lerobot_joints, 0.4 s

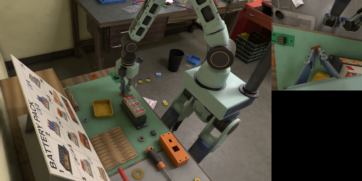R joints 55 34 18 125 -24 24 -42, 335 -240 22, 1 0 -100, -43 90 0, 13. Torso joints 371. Base. Camera 790 469 795, -44 -60 -67, -85 51 11
{"j1.pos": 54.6, "j2.pos": 33.7, "j3.pos": 18.4, "j4.pos": 125.1, "j5.pos": -24.2, "j6.pos": 24.3, "j7.pos": -42.3, "grip.pos": 9, "t1.pos": 370.8, "forward.pos": 0.0, "left.pos": 0.0, "turn_left.pos": 0.0}

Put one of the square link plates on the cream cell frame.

{"j1.pos": 54.3, "j2.pos": 33.6, "j3.pos": 18.2, "j4.pos": 125.3, "j5.pos": -24.5, "j6.pos": 23.9, "j7.pos": -42.2, "grip.pos": 0, "t1.pos": 370.7, "forward.pos": -0.2, "left.pos": 0.0, "turn_left.pos": 0.0}
